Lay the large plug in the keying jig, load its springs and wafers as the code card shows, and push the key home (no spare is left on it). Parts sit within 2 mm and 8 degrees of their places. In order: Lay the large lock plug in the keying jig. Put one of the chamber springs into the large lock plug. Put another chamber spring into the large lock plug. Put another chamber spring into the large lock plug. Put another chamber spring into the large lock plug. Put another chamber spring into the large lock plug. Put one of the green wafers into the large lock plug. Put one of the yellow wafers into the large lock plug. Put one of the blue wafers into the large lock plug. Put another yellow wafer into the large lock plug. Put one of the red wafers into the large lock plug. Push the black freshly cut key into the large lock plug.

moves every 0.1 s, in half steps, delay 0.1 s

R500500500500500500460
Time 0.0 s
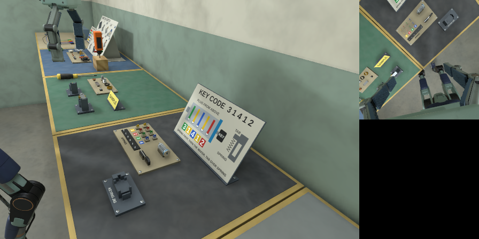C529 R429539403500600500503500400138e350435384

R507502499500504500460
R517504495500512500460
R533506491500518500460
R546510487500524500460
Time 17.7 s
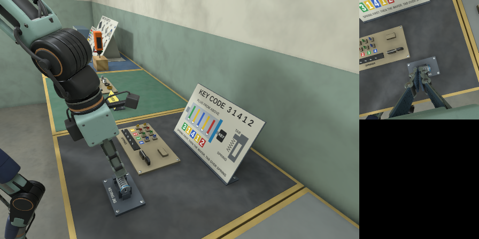C529 R473590347523596513552499414002e390466343

R500508500
R500508500
R500508500
R500506500
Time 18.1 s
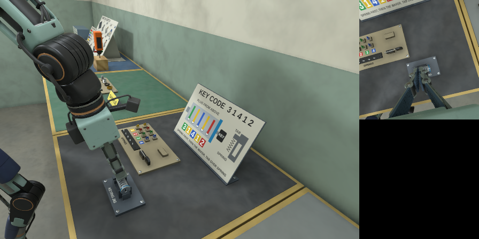C529 R473592347523596513552499414002e391467343

hold
hold
hold
R500500500500500500510
R500500500500500500503
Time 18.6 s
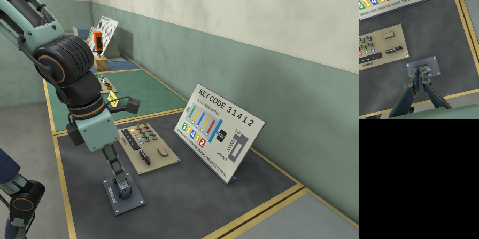C529 R473592347523596513552499414002e391467343

R500498500
R499494501
R499488501
R500482500
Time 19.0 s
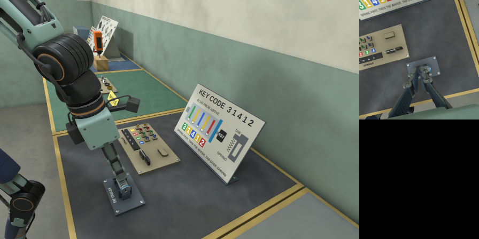C529 R473591347523596513552499414008e391467343

R501480507
R501480518
R499486537
R501492554
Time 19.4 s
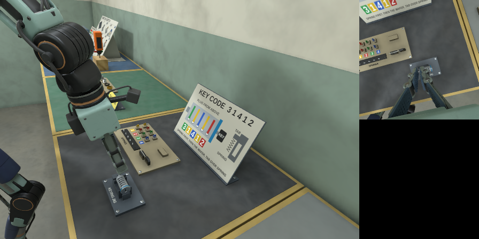C529 R473587350523596513552499414008e390464345

R501496571
R500500582
R499504589
R499510589
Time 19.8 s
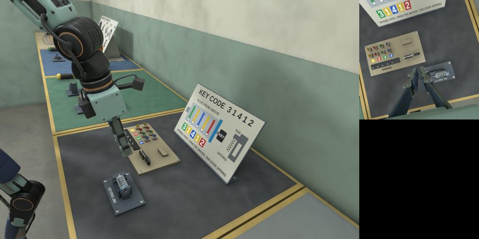C529 R473587366523596513552499414008e391462353

R500514588
R500518585
R501522576
R499526564
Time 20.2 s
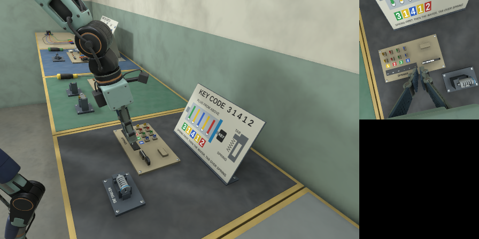C529 R473590385523596513552499414008e394461364

R499526545
R499526525
R500522511
R501520504
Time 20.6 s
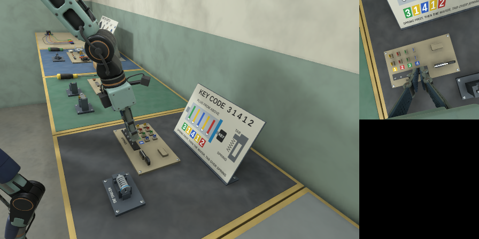C529 R473596393523596513552499414008e398464370

R500516500
R500512500
R500508500
R500506500
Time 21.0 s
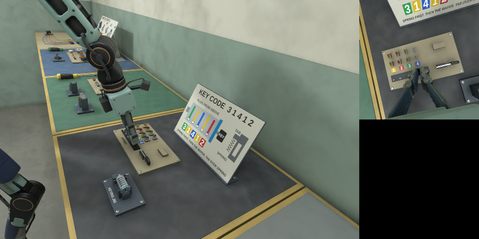C529 R473599394523596513552500414008e400466371

R500504500
hold
hold
R500500500500500500492
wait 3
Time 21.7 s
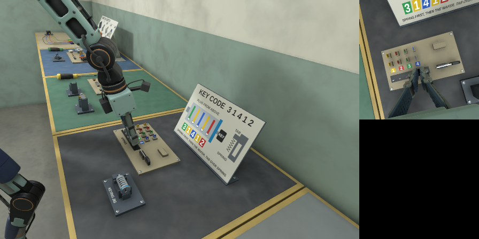C529 R473600394523596513552499414008e400467371

hold
hold
R500496500
R500494500
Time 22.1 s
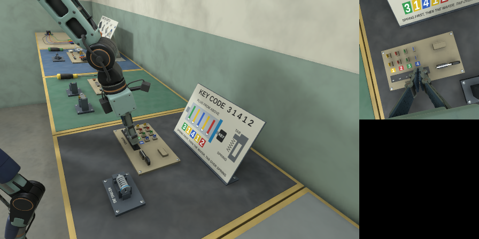C529 R473600394523596513552499414002e400467371

R500490500
R500484500
R500476492
R501470483
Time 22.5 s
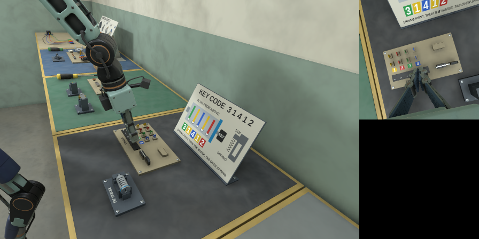C529 R473597394523596513552499414002e399465371

R501468466
R502468446
R502470426
R503474415
